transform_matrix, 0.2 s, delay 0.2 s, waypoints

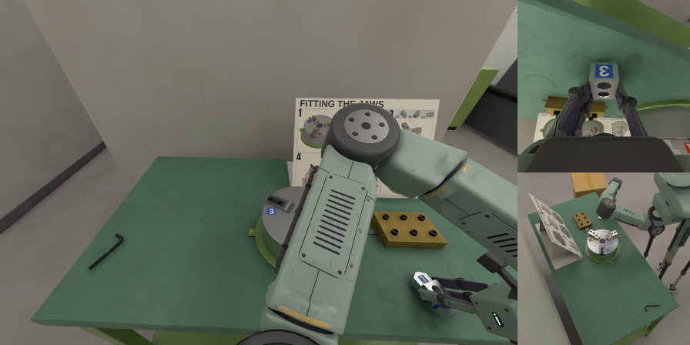R 486 -309 30, 46 27 -85, -50 87 0, 35. Base. Camera 239 20 485, 76 18 -63, 23 -97 0
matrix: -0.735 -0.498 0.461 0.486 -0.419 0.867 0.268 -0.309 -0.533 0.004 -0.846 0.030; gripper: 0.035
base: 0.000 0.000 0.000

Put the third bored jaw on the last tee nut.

matrix: -0.735 -0.497 0.461 0.486 -0.421 0.868 0.264 -0.309 -0.531 0.000 -0.847 0.045; gripper: 0.000
